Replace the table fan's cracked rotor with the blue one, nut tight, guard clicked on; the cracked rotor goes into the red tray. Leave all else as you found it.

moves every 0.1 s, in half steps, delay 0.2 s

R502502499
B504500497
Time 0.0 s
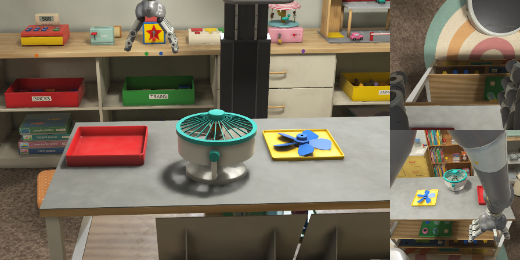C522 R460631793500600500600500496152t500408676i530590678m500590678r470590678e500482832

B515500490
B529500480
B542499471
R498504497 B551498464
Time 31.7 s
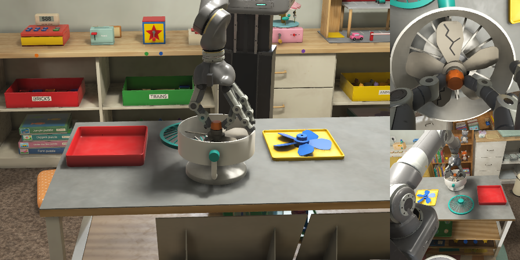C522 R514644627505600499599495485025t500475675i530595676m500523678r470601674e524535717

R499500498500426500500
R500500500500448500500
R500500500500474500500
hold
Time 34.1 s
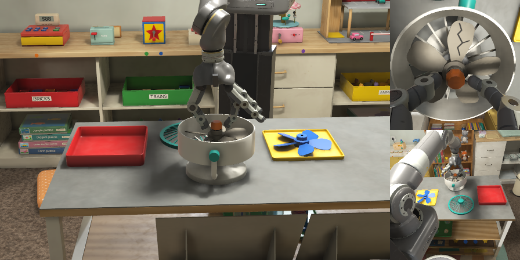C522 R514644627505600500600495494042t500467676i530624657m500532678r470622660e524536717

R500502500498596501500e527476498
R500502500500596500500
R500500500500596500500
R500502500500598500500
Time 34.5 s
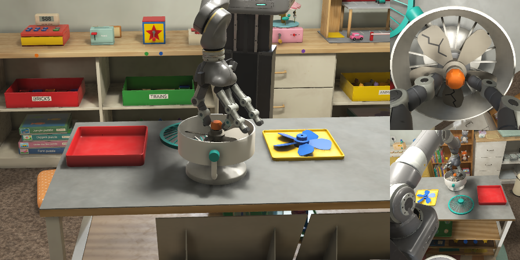C522 R514644627504600496569495428042t500467676i530625657m500532678r470622659e528532717

R501502502500600500500
R501502502500600500500
R502502499500600500500
R500502500500600500500
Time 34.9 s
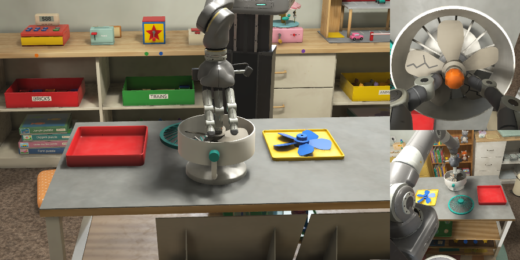C522 R514644627500600495500495400042t500467676i530625657m500532678r470622659e534530716

R500502500500600500500
R502502499501600502500
R502502499501600502500
R500504500500600500500
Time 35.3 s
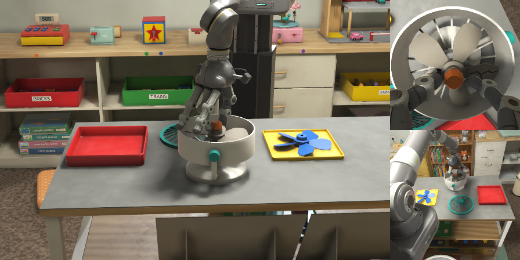C522 R514644627497600496430495429042t500467676i530625657m500532678r470622659e541532715

R500502500498602501500
R500502500500602500500
R501500497500600500500
R500504500500600500500
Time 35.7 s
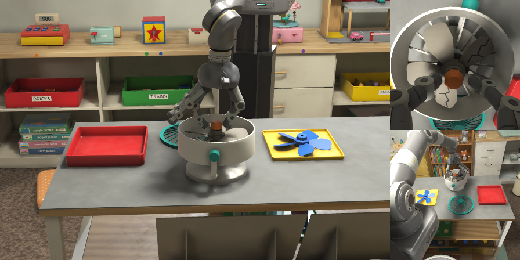C522 R514644628495600500400495500042t500467676i530625657m500532678r470622659e546537714

R500504500500600500500
R500502500500600500500
R497502499500600500500
R497502499500600500500
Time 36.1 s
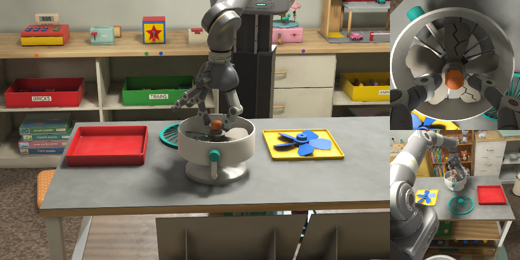C522 R514644627496600504429495570042t500467676i530625657m500532678r470622659e547543713

R498502501500592500500
R500504500500576500500e506512499
R500502500500552500500
R500502500500522500500
